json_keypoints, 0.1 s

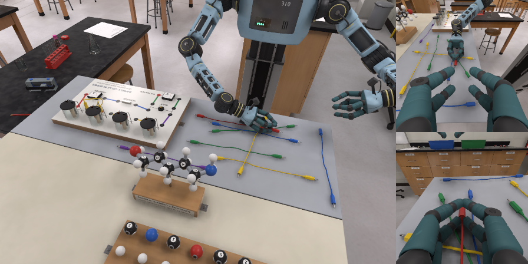R 458 94 886, 0 95 -31, 100 0 0, 0, tips 19 -4 131, 19 6 132, -19 8 132, -19 -8 132. L 425 302 1018, 0 -88 -47, -100 0 0, 24, tips 19 20 131, 19 -20 131, -19 -20 131, -19 20 131. Base. Camera 1265 20 1585, -68 -21 -70, -30 95 2
{"right": {"points": [457.8, -20.5, 923.7, 447.9, 93.6, 886.3, 467.9, 93.5, 886.2], "thumb": [18.6, -3.9, 131.3], "index": [18.6, 6.3, 132.3], "middle": [-18.6, 7.9, 131.8], "ring": [-18.6, -8.4, 132.1]}, "left": {"points": [424.8, 408.3, 1074.2, 403.1, 302.4, 1017.8, 446.8, 302.4, 1017.8], "thumb": [18.6, 19.9, 130.8], "index": [18.6, -20.0, 131.1], "middle": [-18.6, -20.0, 130.8], "ring": [-18.6, 20.1, 131.1]}, "base": [0.0, 0.0, 0.000]}

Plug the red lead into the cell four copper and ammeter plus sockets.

{"right": {"points": [426.8, 0.1, 956.0, 413.8, 113.1, 916.4, 434.1, 113.6, 916.3], "thumb": [18.6, 10.0, 123.6], "index": [18.6, -16.1, 119.2], "middle": [-18.6, -14.0, 119.9], "ring": [-18.6, 14.6, 119.4]}, "left": {"points": [424.4, 408.1, 1074.5, 402.7, 302.2, 1018.1, 446.4, 302.2, 1018.1], "thumb": [18.6, 20.0, 130.8], "index": [18.6, -20.1, 131.0], "middle": [-18.6, -20.1, 130.8], "ring": [-18.6, 20.2, 131.0]}, "base": [0.0, -0.1, 0.000]}
